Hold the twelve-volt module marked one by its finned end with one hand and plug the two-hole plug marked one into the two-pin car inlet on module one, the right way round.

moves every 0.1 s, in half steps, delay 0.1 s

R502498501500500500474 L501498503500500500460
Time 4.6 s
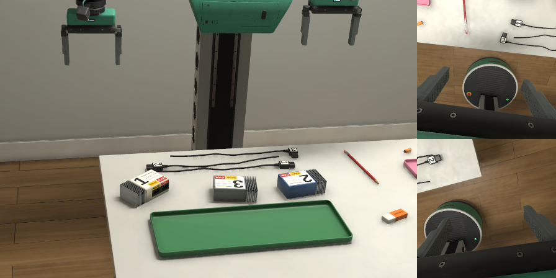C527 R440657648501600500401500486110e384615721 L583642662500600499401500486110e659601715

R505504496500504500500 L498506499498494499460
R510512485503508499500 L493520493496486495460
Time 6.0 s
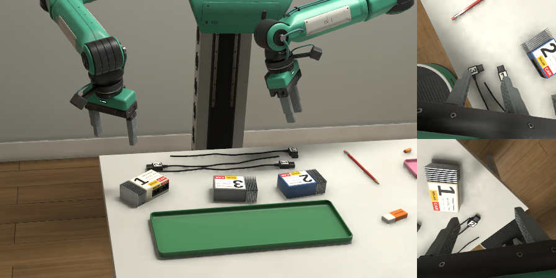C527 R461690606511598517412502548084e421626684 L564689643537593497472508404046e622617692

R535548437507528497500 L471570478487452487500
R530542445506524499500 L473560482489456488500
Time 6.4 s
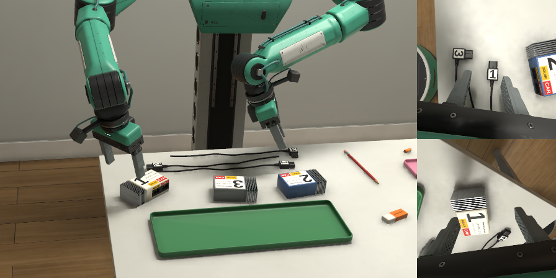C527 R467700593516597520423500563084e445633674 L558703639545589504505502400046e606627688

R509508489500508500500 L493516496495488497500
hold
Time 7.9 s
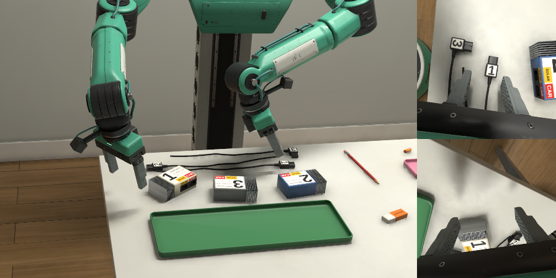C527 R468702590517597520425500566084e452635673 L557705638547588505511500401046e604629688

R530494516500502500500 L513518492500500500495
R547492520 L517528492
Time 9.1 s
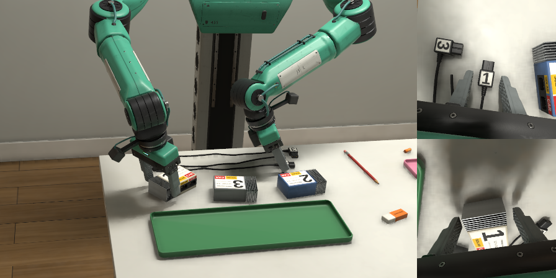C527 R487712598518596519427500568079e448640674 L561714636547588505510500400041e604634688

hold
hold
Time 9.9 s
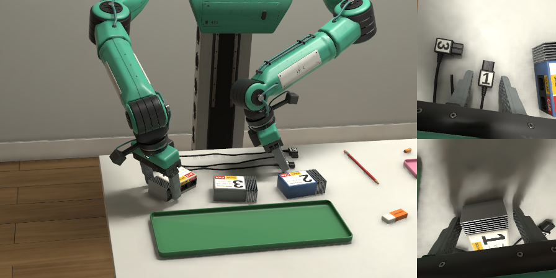C527 R488712598518597519427500568079e447640674 L561714636547588505510500400041e604634688

hold
R499496504500500500460 L501498503500500500460
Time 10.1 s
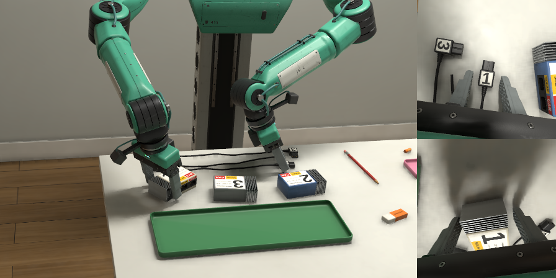C527 R488712598518597519427500568079e447640674 L561714636547588505510500400041e604634688

R499496504500500500460
R501496503498500499460
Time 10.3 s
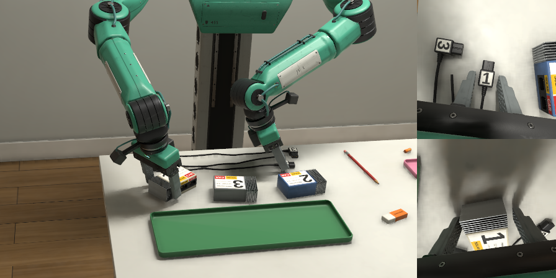C527 R488712598518596519427500568060e447640675 L561714636547588505510500400021e604634688

R501498503500500500490
R502498504500500500490
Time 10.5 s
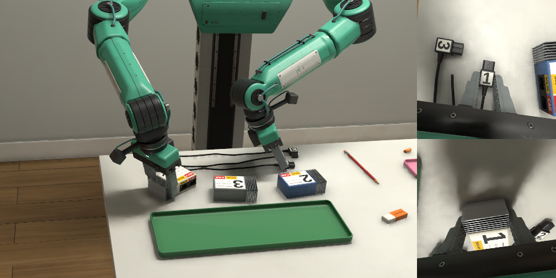C527 R488712598518596519427500568060e447640675 L561714636547588505510500400021e604634688

R502486504499500502490 L508488503
R502468504 L515472503
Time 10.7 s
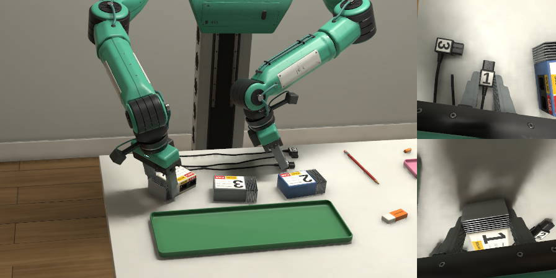C527 R488712598517597519427500568060e447639675 L561713636547588505510500400021e604633688

R514448512500492500500 L524448504499504502500
R529440525501480498500 L529428503499512502500e535450502
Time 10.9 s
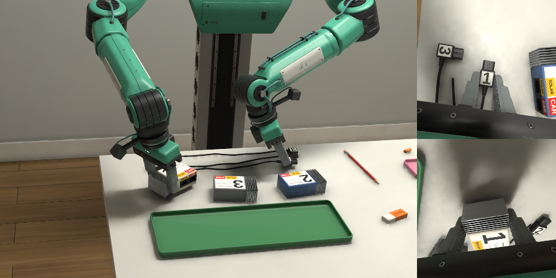C527 R489707599517597519425500566060e445636675 L564708636547588504508500400021e608630689

R555452540501464498500 L528412502500528500500
R574480555500452500500 L522404500500542500500
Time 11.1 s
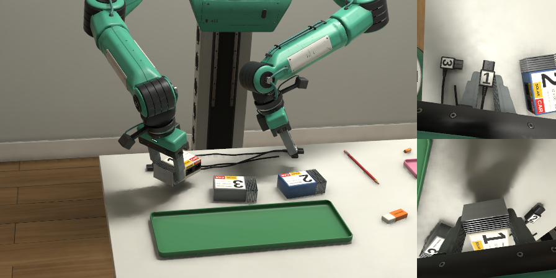C527 R494701603515597521417500556060e445632674 L567698636547588499498500400021e613622689

R584498561500444500500 L517404497500550500500
R584496559501444498500 L512404493501554498500e539438517
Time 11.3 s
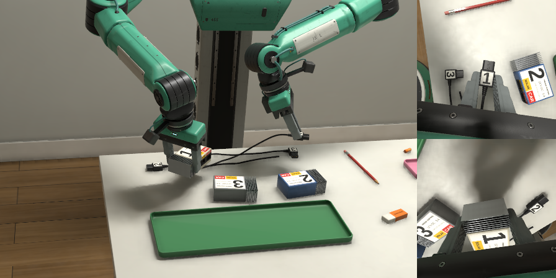C527 R503701610509597524407500537060e447632674 L569688636545588489479499402021e619615691

R579496555501448498500 L506412494501556498500e535440519
R569496548500454500500 L502424497502554501500e535454519
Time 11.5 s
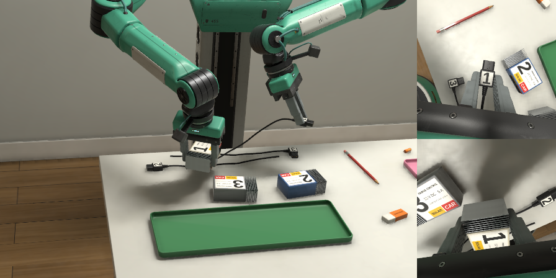C527 R512701616505597525401500517060e450633673 L569678635543588480458500409021e623608693

R554494538500464500500 L498436496502554501500e535462519
R539498528502476501500 L495452497500556500500e534474518
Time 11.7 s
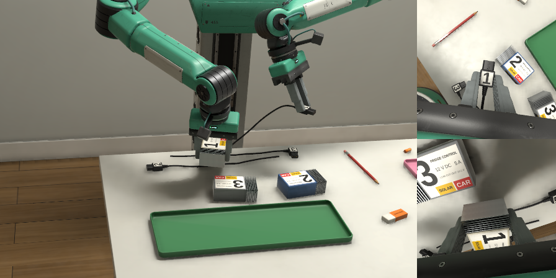C527 R519701620501597526400500502060e454633672 L569671634537588472440500420021e627603695

R519498515500488500500 L492466494500556500500e532484517
R507498507501496498500 L487478494500556500500e529490515
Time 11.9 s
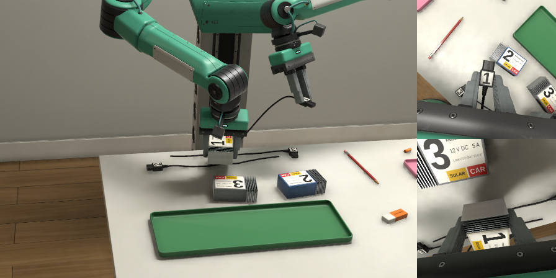C527 R521701622499597526400500497060e455633672 L568667634530588464424500435021e631601697

L482486495499556502500
R499496502500500500500 L479496498499556502500
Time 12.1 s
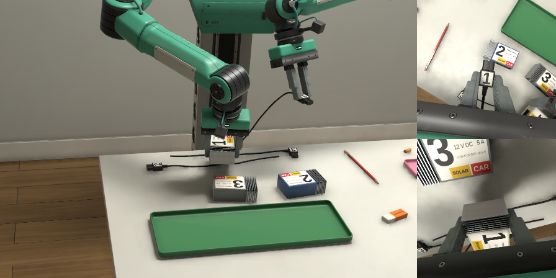C527 R521701622499596526400500496060e455633672 L566666633522588458412500453021e635600699

L481502497500556500500
L478504497500554500500
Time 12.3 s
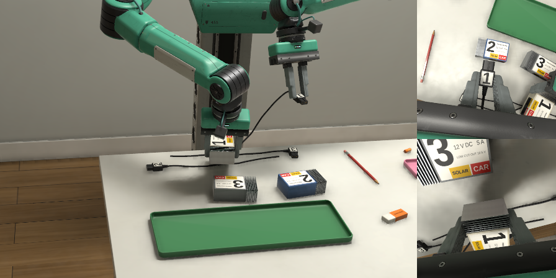C527 R521701622499597526400500496060e455633672 L564666632512588455404500473021e638601700

L478506497500556500500e523514508
L477504499500556500500e523516508
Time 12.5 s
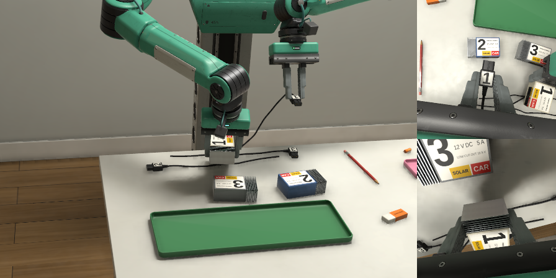C527 R521701621499597526400500496060e455633672 L561667632503588453400500495021e640603701

L478506500502556501500e522520507
R501498503 L478510500502556501500e520524506
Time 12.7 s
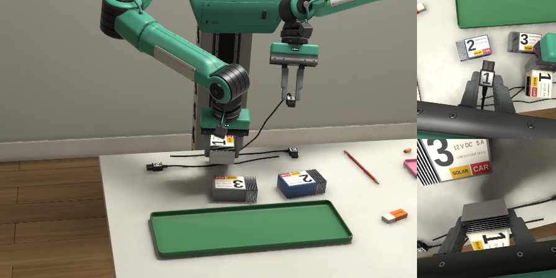C527 R521701622499597526400500496060e455633672 L559668632492588454401500517021e643605702

L478512500499556502500e517528504
L477518502499556502500e513532502
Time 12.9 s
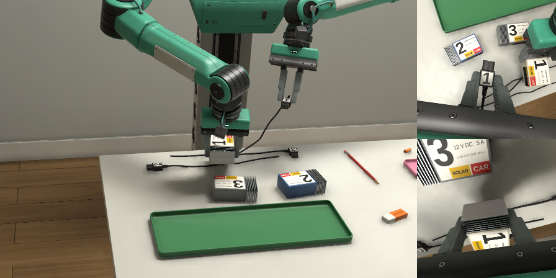C527 R521701622499597526400500496060e455633672 L557668631485588456405500533021e644606702

L478528504500556500500e502534497
Re508498498 L479534503500556500500
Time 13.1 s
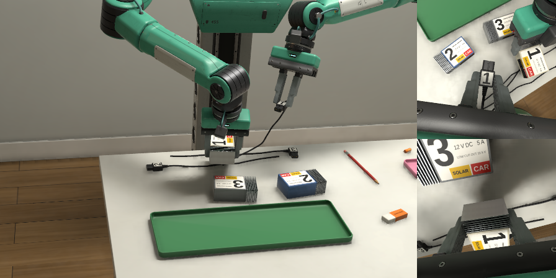C527 R521701622499597526400500496060e455633672 L554672631473588461417500557021e646610703

L479540503500556500500
L479546503499556502500
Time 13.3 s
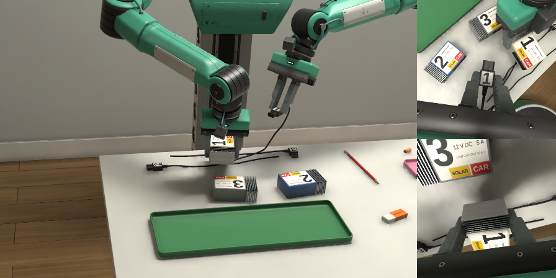C527 R521701622499597526400500497060e455632672 L551676631466588468431500573021e646615702

L479558505499558502500
L479560505500556500500
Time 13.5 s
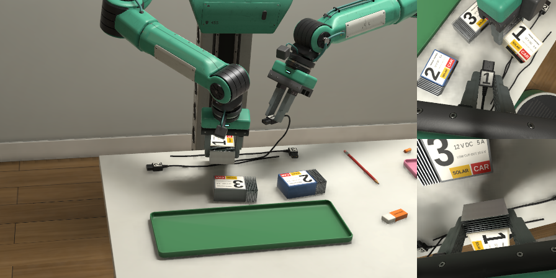C527 R521701622499597526400500496060e455632672 L549683631459588476449499586021e645622701

L481564507500556500500
L481564507497556501500e465556484
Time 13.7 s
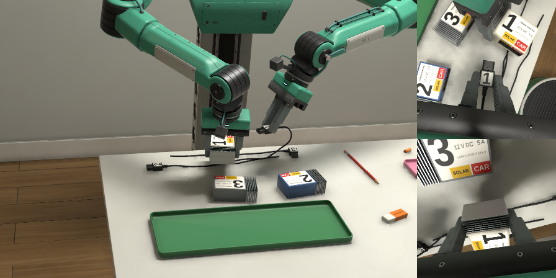C527 R521701622499597526400500496060e455632672 L547690632455588486468499595021e642629700

L472556505497548501500
L462538503500534500500
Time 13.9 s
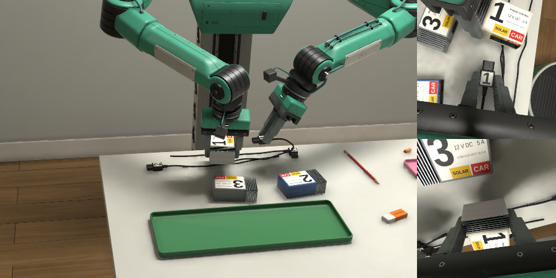C527 R521701622499597526400500497060e455632672 L544697632453588494487500599021e638634698

L460522502500520500500
L467506502
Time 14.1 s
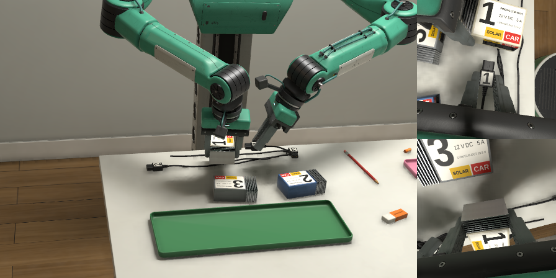C527 R521701621499597526400500497060e455632672 L540700632452588498496500600021e633637696

L479498503
hold
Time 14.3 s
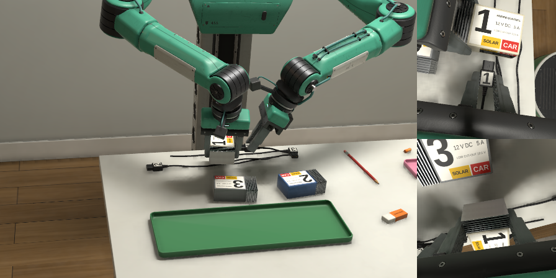C527 R521701622499597526400500496060e455632672 L537700632452588498496500600021e631637695

hold
hold
hold
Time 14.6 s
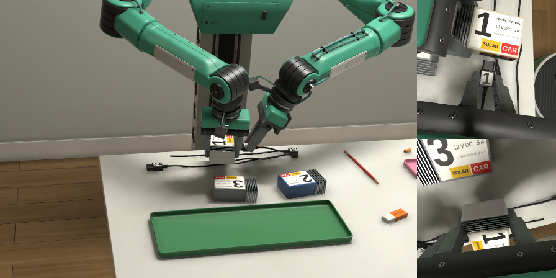C527 R521701622499597526400500496060e455632672 L537700632452588498496500600021e631637695

hold
R499498502
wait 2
L499498509500502500500
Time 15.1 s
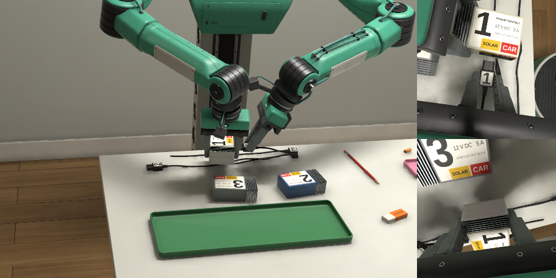C527 R521701621499597526400500496060e455632672 L537700632452588498496500600021e631637695

L499498516
L498496521501504498500
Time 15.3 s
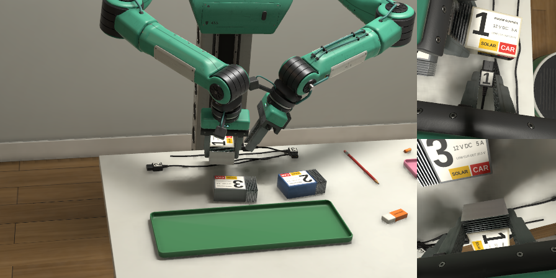C527 R521701621499597526400500496060e455632672 L537700633452588499497500600021e632637696

L498496521
L497498519500502500500
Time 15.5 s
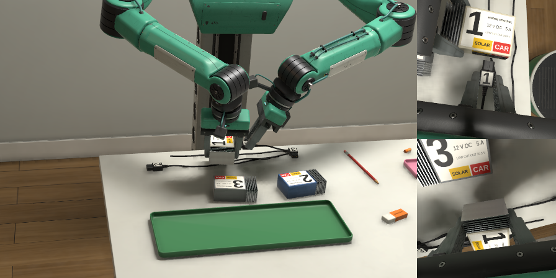C527 R521701621499597526400500496060e455632672 L537700635453588500498499600021e632637696

L496498517500502500500
L494498513
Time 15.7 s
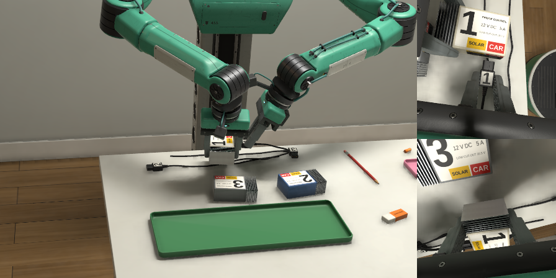C527 R521701621499597526400500496060e455632672 L536700637453588500499499600021e633637696

L491498506500502500500
hold
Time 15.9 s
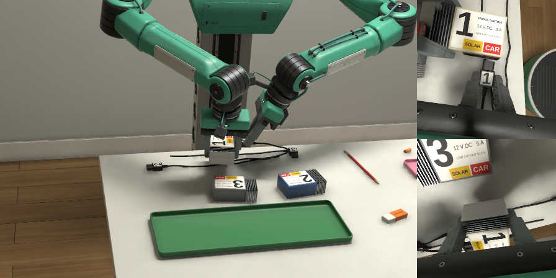C527 R521701621499597526400500496060e455632672 L535700638453588500500499600021e632637696

L498498503
hold
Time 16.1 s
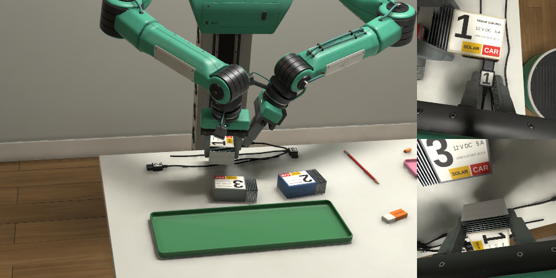C527 R521701621499597526400500496060e455632672 L535700638453588500500499600021e632637696

hold
L501496503498498499500
L499496502
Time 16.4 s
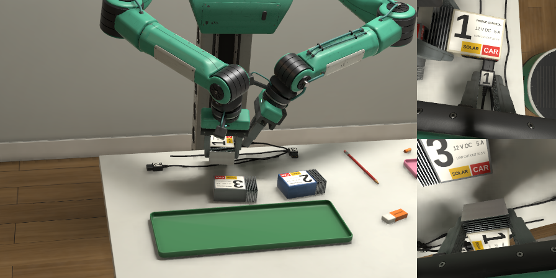C527 R521701621499597526400500496060e455632672 L535700638453588500499499600021e632637696

hold
L499498502
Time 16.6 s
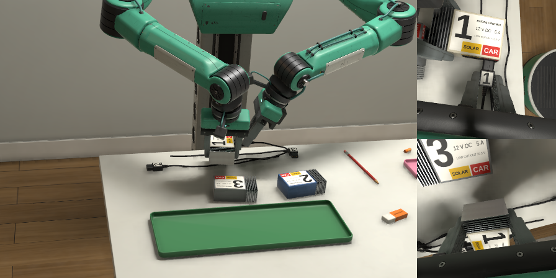C527 R521701621499597526400500496060e455632672 L535700638454589499499500600021e632636696

L496498502
L493498503
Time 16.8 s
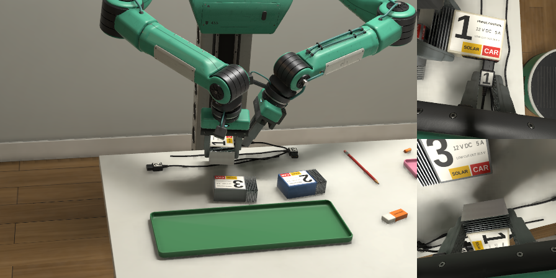C527 R521701621499597526400500496060e455632672 L535700638454589500499500600021e632636696

L493498503
L493498503e491496496
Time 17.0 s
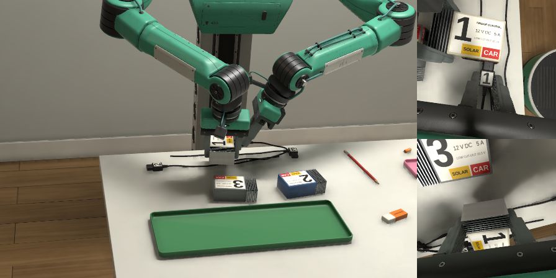C527 R521701621499597526400500496060e455632672 L534700638454589500499500600021e631636695

R505496503500502500500 L492498502
R508496503501504498500 L489498502499500502500
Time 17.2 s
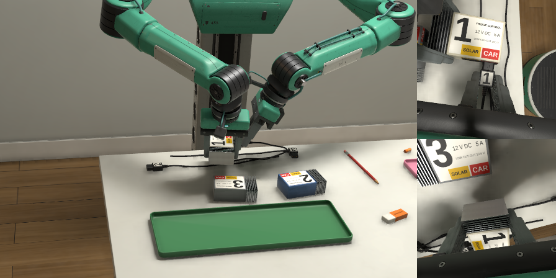C527 R521701621499597526400500496060e455632672 L533700638454589499499500600021e631635695

R508498503501506498500 L486498503
R509496504499506497500 L486496503
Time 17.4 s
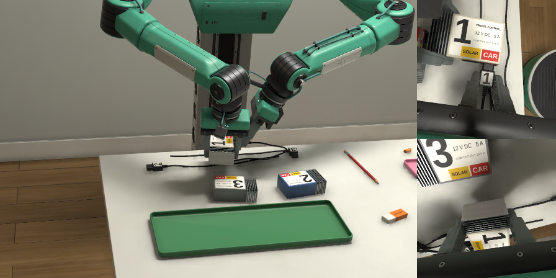C527 R521701621499597526400500497060e456632672 L533700638454589499499500600021e630635695

R511496505499506497500 L486496503501500503500
L483496503499500504500
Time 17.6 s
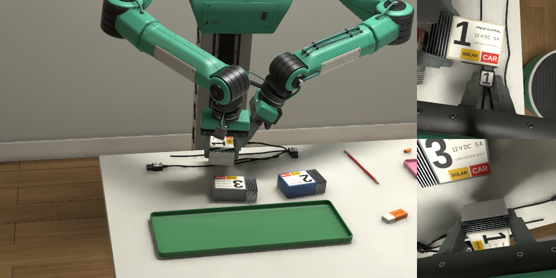C527 R521701621499597526400500497060e456632672 L532700638454589499499500600021e630635695

R514496504501508496500 L482496502
L482496502
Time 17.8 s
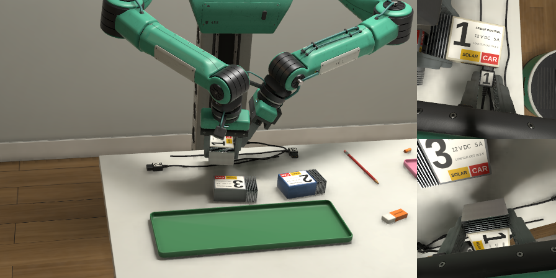C527 R521701621499597526400499497060e456632672 L532700638454589499499500600021e630636695

R516496506 L482496502
L483496503
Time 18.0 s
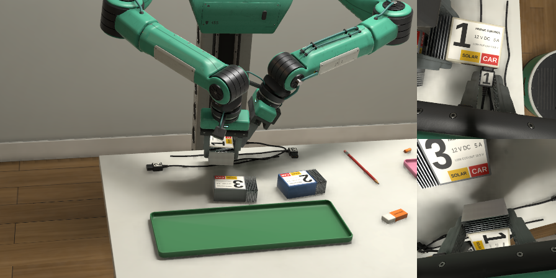C527 R521701621499597526400500497060e456632672 L531700638454589499499500600021e629636694

hold
hold
R513496506501506496500 L488496504
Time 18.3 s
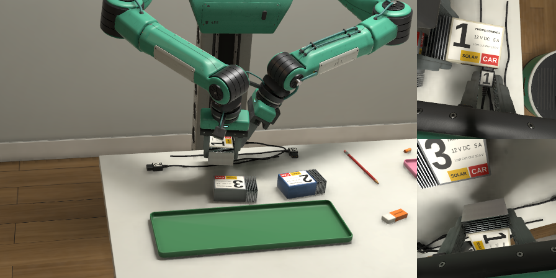C527 R521701621499597526400500497060e456632672 L531700638454589499499500600021e629636694

R510496507499504497500 L491496503
R508496506501502498500 L493496503501500503500
R504498505501500498500 L496496502500500500500
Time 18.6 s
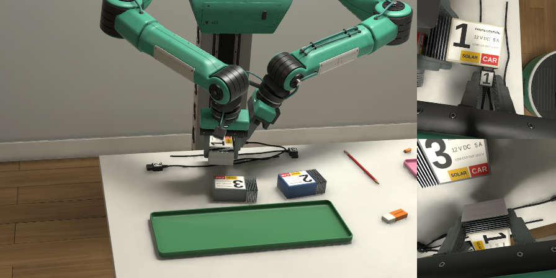C527 R521701621499597526400500497060e456632672 L531700638454589499499500600021e629636695

R502498504500498500500 L499496502
R499498504 L502496501
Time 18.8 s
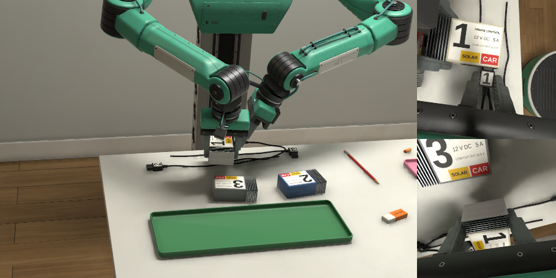C527 R521701621499596526400500496060e456632672 L531700638454589499499500600021e629635694

hold
hold
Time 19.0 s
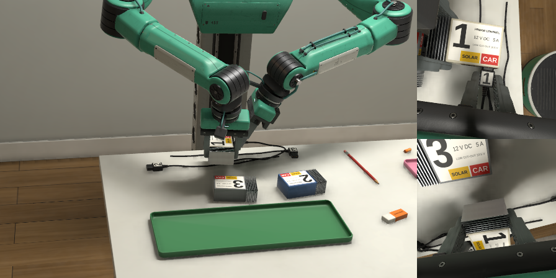C527 R521701621499596526400500496060e456632672 L531700638454589499499500600021e629636695

L502498501
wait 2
R503496502500504500500
